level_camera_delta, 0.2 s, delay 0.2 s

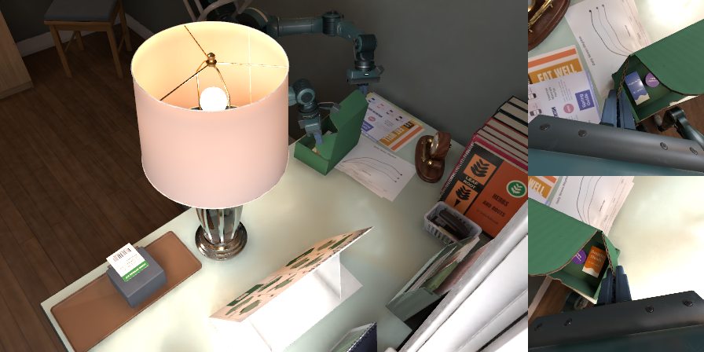R 232 962 1018, 37 93 -1, -4 0 -100, 2. L 405 960 1226, 7 93 -37, -98 -1 -20, 2. Base. Camera 1136, 3 75 66, 100 -5 0

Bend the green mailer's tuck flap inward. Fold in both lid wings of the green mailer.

R509499527500559500498 L476502488502440501498 B500500500
